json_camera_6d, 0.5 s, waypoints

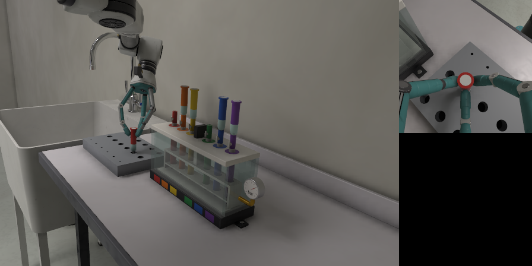R -197 2 1009, -13 95 -30, -82 7 57, 15, tips 0 -14 200, 13 8 199, -10 6 198. Base. Camera 411, 5 -95 -30
{"arm": {"position": [-0.197, 0.002, 1.009], "rotation": [-0.562, -0.317, -0.764, -0.817, 0.072, 0.572], "gripper": 0.015, "thumb": [0.000, -0.014, 0.200], "index": [0.013, 0.008, 0.199], "middle": [-0.010, 0.006, 0.198]}, "base": [0.000, 0.000, 0.000]}

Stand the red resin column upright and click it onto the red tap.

{"arm": {"position": [-0.198, 0.029, 1.017], "rotation": [-0.563, -0.316, -0.764, -0.817, 0.073, 0.572], "gripper": 0.013, "thumb": [0.000, -0.012, 0.198], "index": [0.012, 0.005, 0.198], "middle": [-0.012, 0.006, 0.198]}, "base": [0.000, 0.000, 0.000]}
